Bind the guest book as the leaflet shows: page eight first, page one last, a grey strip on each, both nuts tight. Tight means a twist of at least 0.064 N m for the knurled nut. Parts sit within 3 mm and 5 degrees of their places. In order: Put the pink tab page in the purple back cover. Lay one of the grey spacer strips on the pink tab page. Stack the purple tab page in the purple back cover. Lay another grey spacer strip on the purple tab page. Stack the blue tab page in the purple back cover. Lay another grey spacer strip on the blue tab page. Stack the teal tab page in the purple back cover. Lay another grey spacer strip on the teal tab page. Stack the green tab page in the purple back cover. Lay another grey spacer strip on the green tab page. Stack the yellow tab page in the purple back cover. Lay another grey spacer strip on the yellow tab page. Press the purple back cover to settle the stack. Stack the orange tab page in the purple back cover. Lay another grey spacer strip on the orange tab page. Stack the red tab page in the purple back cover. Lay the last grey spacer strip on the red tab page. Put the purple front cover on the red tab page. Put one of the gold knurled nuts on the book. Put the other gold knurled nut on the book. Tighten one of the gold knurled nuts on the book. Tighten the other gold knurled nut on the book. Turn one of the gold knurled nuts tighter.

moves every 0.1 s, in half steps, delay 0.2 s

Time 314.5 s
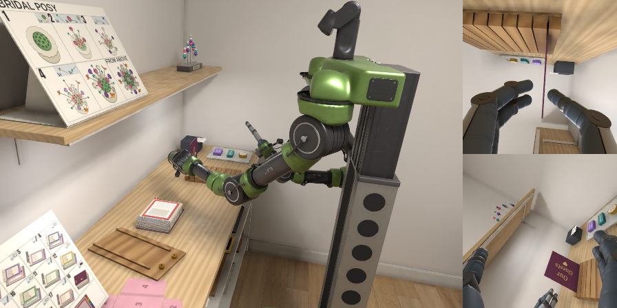C521 R531616615459483590543583535126t500419642i512579644m488580644e647631568 L454653631525535590404500526020t500519645i512482646m488482646e515629511

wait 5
L503492517
L505488536499500497500t500493498i500504499m500505499
L506484550t500497500i500502500m500502500
L506488550500502496500t500494498i500504499m500504499
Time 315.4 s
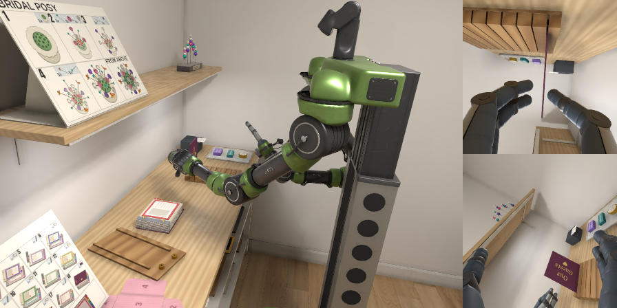C521 R531616615459483590543583535126t500419642i512579644m488580644e647631568 L454653631525534591403500526020t500519645i512482646m488482646e515629512

L508490542t500487494i500511496m500510496
L506492532t500499500i500501500m500501500
L506496523t500494498i500505499m500505499
L505496518t500505503i500497502m500497502
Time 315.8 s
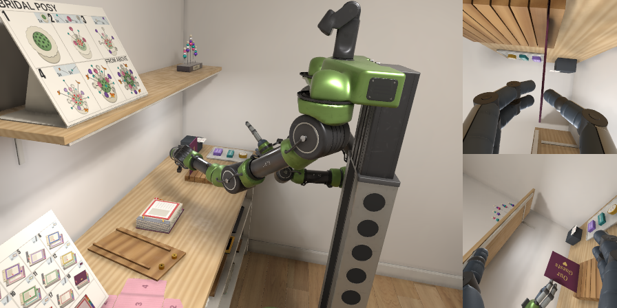C521 R531616615459483590543583535126t500419642i512579644m488580644e647631568 L455651640526534590404502527007t500511643i512487645m488487645e512621519

L505498516t500506503i500496502m500497502
L505498513i500496502
L504498509
L503498504
